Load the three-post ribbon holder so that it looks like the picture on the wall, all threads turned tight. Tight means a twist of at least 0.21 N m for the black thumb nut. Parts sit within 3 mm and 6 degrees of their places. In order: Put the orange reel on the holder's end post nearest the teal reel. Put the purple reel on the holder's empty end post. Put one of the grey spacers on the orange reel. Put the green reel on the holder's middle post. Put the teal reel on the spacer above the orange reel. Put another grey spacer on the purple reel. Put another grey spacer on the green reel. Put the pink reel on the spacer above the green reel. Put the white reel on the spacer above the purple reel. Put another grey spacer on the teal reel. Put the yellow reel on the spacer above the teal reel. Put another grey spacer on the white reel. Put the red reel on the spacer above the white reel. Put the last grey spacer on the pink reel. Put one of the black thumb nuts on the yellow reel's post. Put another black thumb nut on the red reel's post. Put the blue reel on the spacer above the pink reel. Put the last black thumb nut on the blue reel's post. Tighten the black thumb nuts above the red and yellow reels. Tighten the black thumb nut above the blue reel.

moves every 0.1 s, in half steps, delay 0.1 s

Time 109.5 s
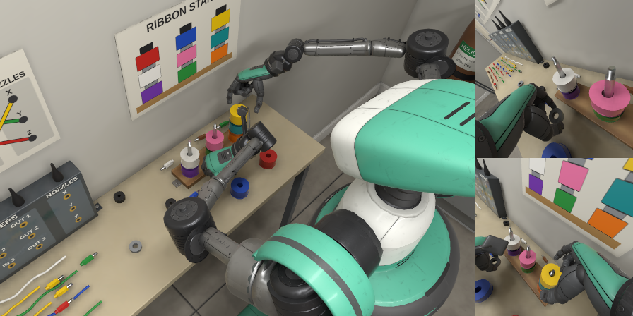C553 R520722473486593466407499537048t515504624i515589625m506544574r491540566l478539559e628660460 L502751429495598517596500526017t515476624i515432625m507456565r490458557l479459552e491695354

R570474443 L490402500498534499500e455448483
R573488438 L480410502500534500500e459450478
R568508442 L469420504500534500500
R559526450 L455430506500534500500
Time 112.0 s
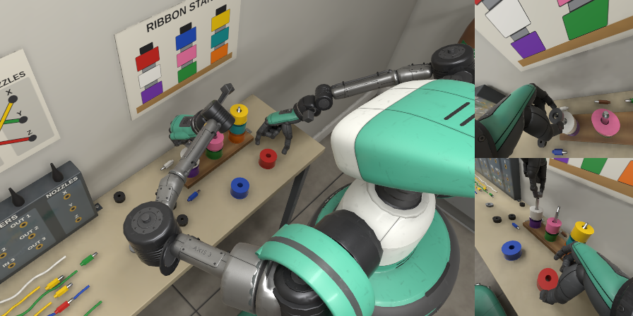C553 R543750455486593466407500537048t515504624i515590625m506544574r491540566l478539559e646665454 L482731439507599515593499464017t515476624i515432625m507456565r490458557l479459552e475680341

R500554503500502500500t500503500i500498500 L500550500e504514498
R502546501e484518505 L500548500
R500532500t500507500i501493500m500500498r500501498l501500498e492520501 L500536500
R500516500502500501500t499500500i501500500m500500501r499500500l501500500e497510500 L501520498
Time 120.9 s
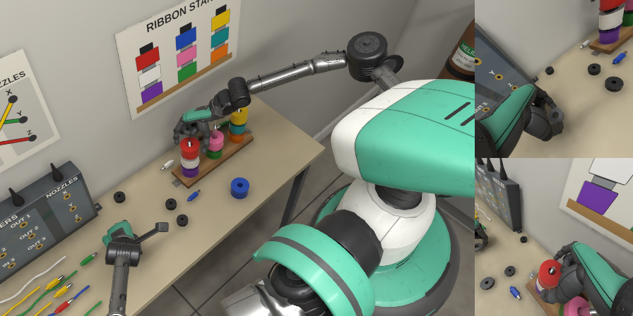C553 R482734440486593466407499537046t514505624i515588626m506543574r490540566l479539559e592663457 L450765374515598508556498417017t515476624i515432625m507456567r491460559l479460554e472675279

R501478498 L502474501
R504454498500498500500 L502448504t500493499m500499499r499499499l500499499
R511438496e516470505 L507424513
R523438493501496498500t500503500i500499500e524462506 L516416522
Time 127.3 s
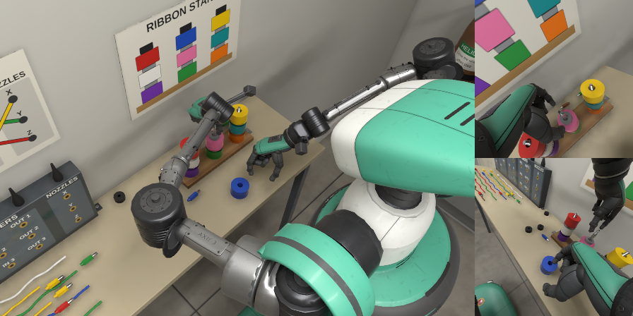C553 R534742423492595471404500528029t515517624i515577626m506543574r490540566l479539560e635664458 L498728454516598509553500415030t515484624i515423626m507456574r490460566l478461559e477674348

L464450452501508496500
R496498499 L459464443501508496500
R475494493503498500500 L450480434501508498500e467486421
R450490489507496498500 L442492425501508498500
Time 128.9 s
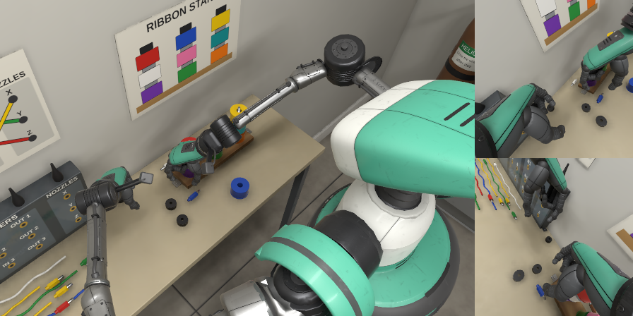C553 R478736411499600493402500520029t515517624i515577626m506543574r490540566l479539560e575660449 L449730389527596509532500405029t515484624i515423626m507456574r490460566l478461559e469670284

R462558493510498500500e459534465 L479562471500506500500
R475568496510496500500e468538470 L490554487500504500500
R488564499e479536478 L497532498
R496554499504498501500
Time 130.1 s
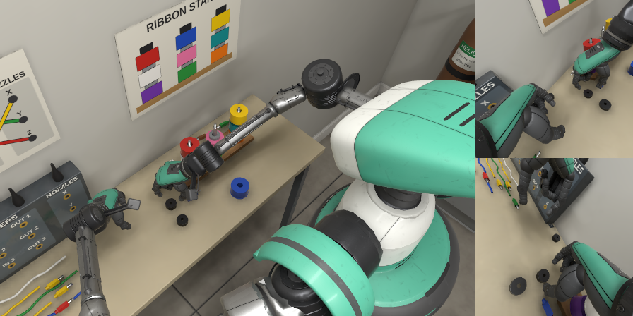C553 R470756410500600501401499517029t515517624i515577626m506543574r490540566l479539560e564671440 L445742384528596509529500404029t515484624i515423626m507456574r490460566l478461559e470673283

R500546503t500503500i500497499
R501540498t500504500i500495499m500500499r500500499l500500499
R502530501t500502500i500497500m500501500r500499500l501500500e495514491
R500516500t500503500i500497500m500500499r500500499
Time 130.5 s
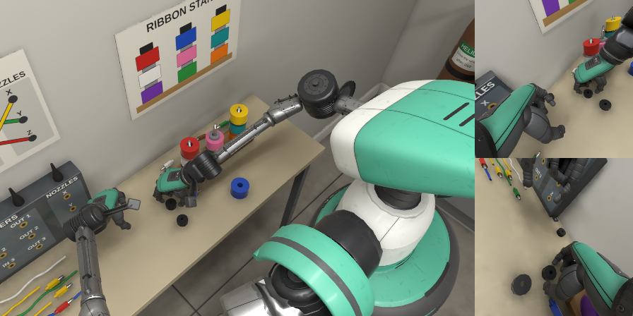C553 R470764410500600501402500518024t515519624i515574625m506543574r490540566l478539559e563677437 L445742384528596509529500404029t515484624i515423626m507456574r490460566l478461559e470673283

R500504500t501507499i501493499m500500497r500500498l500501498
Rt500500501i500501500m500500501r500501500l500501500
Rt500501500i500499500r500500501l500500501
Rt499503501i499498501m500500502
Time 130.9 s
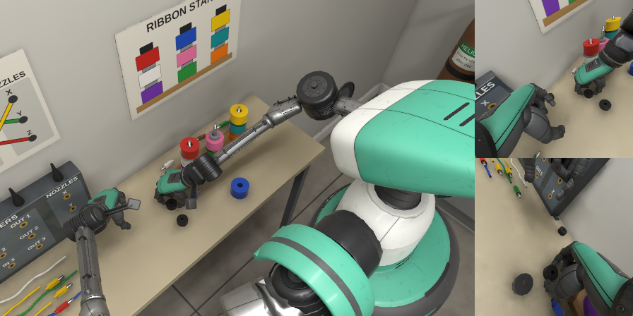C553 R470766410500600501402500518021t515522624i515572625m506543573r490540565l479540559e563678436 L445742384528596509529500404029t515484624i515423626m507456574r490460566l478461559e470673283

Rt500505500
Rt500505500i500496500
Rt500503499
Rt500507498i501493498m500500498r500500498l500500498
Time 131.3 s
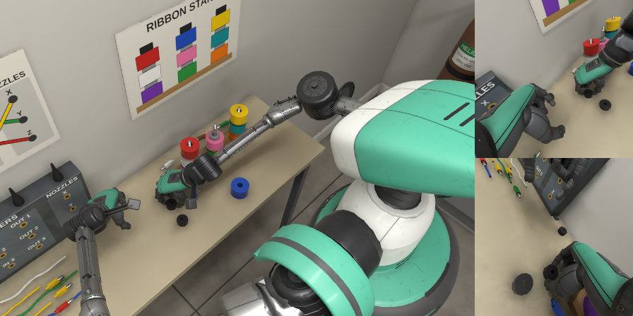C553 R470766410500600501402500518016t515525625i515570626m506543574r490540566l479539560e563678436 L445742384528596509529500404029t515484624i515423626m507456574r490460566l478461559e470673283

Ri501492498m500500497r500500497l501500497
Rt501508498i501492498m500500497r500500497
Rm500500497r500500497l501500497
Rm500500497r500500497
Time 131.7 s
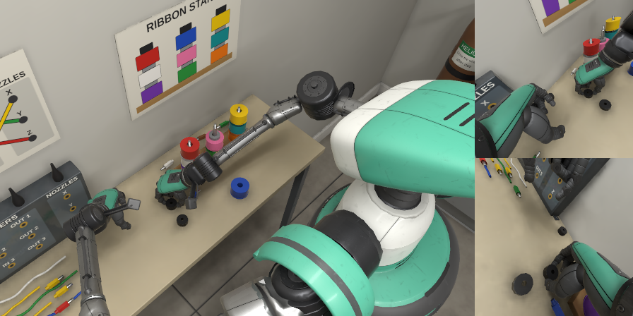C553 R470766410500600501402500518015t515526624i515568625m506543571r490540563l479539557e563678436 L445742384528596509529500404029t515484624i515423626m507456574r490460566l478461559e470673283

Rm500500497r500500497l500500498
R500494500m500500497r500500497l500500498
R500470500500496500500
R500440500500490500500m500500497r500501498l500501498
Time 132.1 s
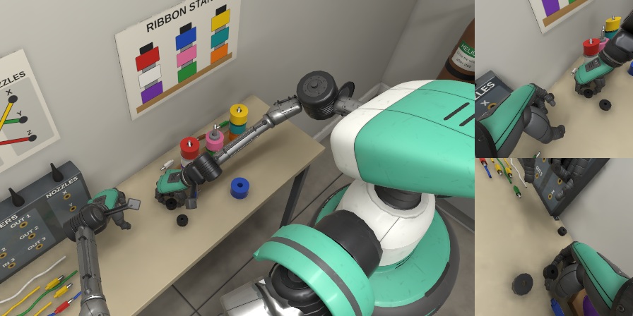C553 R470765410500600501402500518015t515526624i515568625m506544567r490540560l479539554e563678437 L445742384528596509529500404029t515484624i515423626m507456574r490460566l478461559e470673283

R500412503499486502500
R504398508500484500500e521430529 L504500501
R509396515500482500500m500501499r499501499l500501499e524428528 L521504506499504504500
R512402520498480499500e529436528 L542512515498510509500
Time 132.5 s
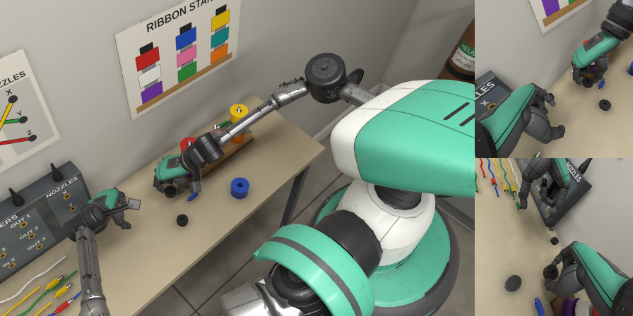C553 R470747411499600501400499508015t515526624i515568625m506544565r490541558l479540553e566668441 L446742384528596509528500404029t515484624i515423626m507456574r490460566l478461559e470673283

R518414529498480499500 L564520525496516515500
R523420538498480499500 L579522531495518519500
R529432548498480499500 L588524533496520522500
R534442557498480499500 L590524534497522520500
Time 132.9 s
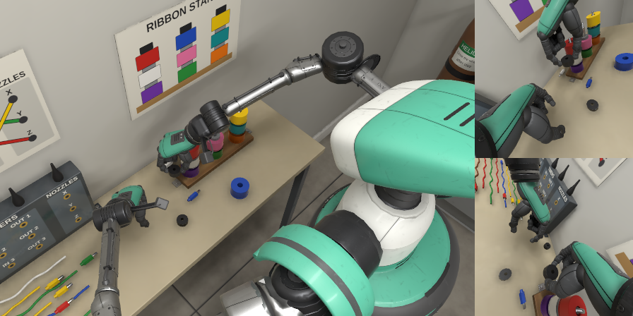C553 R474730418499600501400499494016t515526624i515568625m506544564r490541557l478541552e573657448 L459746389518598503518500402029t515484624i515423626m507456574r490460566l478461559e470674284

R538452565500478500500 L588524533497522520500
R544462574500478500500e564498532 L581524530497520518500
R549472584498478499500e564508529 L564520525496514515500
R554480590498478499500e563518526 L546514516499510512500
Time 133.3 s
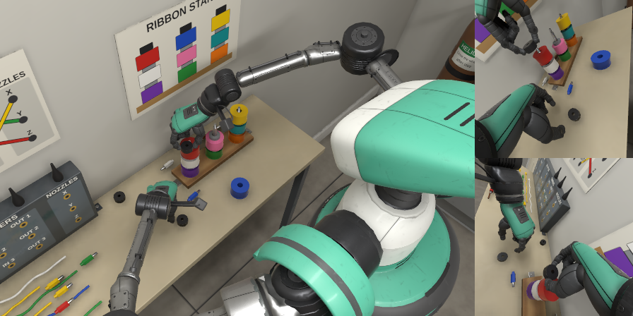C553 R482720431499600501402499479016t515526624i515568625m506544564r490541557l478541552e585655454 L475751395504600499503499400029t515484624i515423626m507456574r490460566l478461559e469677290

R559488597498478499500e558524523 L525506510499506507500
R560492599500476500500e555524517
R560494602500476500500
R560492602501476498500
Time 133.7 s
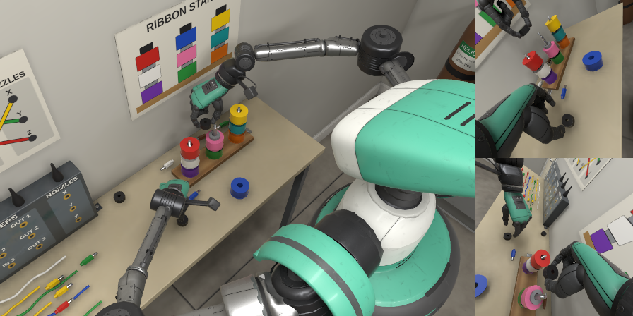C553 R494718451499600500407499463016t515526624i515568625m506544564r490541557l478541552e598659459 L480753397500600499499499400029t515484624i515423626m507456574r490460566l478461559e468679294

R561494601501476498500
R560494599500476500500
R556500594500478500500e509512502
R549510584501482498500e494508501
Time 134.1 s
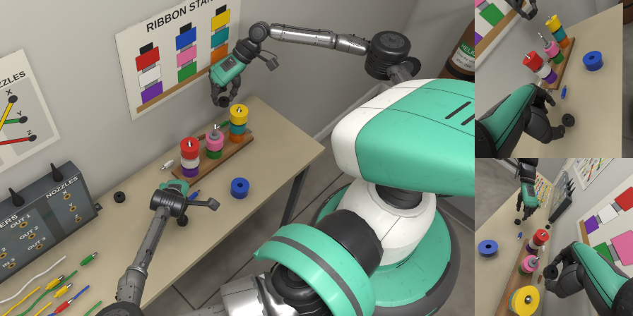C553 R508717474499600500415499447016t515526624i515568625m506544564r490541557l478541552e605664460 L480753397500600499499499400029t515484624i515423626m507456574r490460566l478461559e468678293

R533522556501486498500e491510498
R515532527
R505526506
L501500498
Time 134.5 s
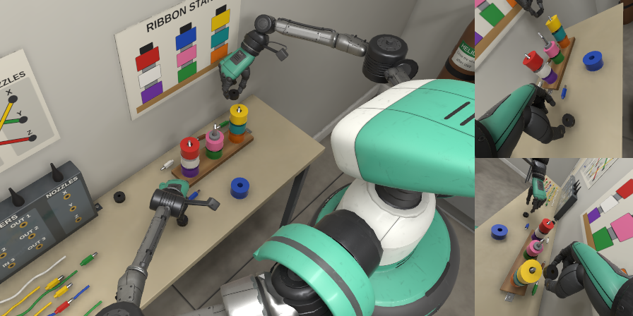C553 R512722482499600500419499442016t515526624i515568625m506544564r490541557l478541552e604666460 L480753397500600499500499400029t515484624i515423626m507456574r490460566l478461559e468679293

hold
hold
R500500500500498500500
hold
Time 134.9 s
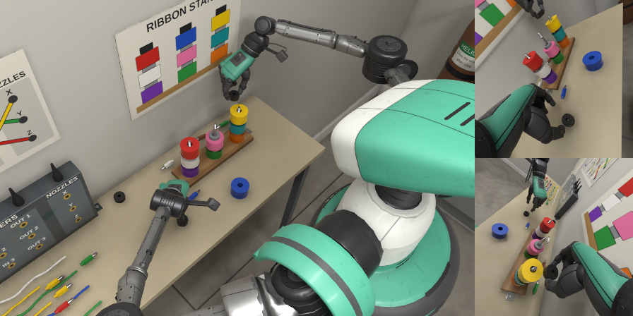C553 R513722482499600501419500442016t515526624i515568625m506544564r490541557l478541552e604666460 L480753397500600499499499400029t515484624i515423626m507456574r490460566l478461559e468679293

hold
hold
R509500485
R520502470
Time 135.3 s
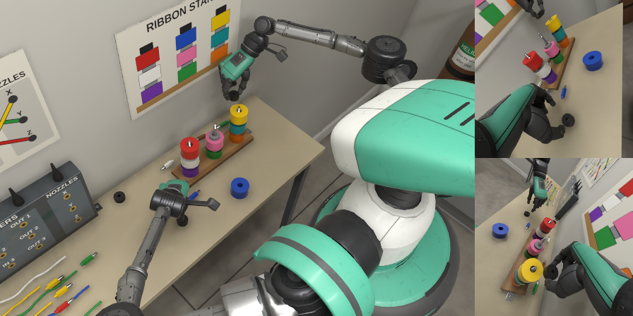C553 R512722482499600501419500441016t515526624i515568625m506544564r490541557l478541552e604666460 L480753397500600499500499400029t515484624i515423626m507456574r490460566l478461559e468679293

R525506468
R520508475 L501502498
R511510486 L500520497
R504514495 L498542493
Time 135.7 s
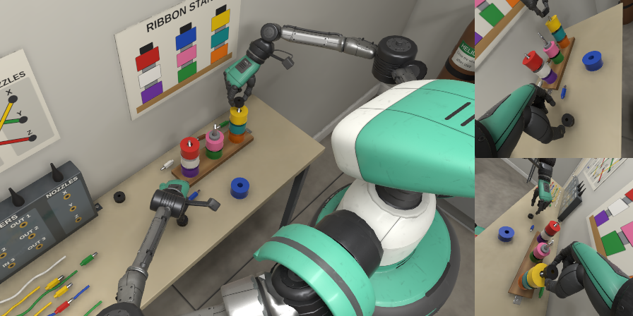C553 R517724476499600501419500441016t515526624i515568625m506544564r490541557l478541552e610667461 L480753397500600499499499400029t515484624i515423626m507456574r490460566l478461559e468679293

R500516500 L499556494
R498516499 L500558497t500498500i500503500
R500514500 L501546498t500497500l501500500
R500512500 L501532498t500493499i500507499m500500497r500500497l501500498
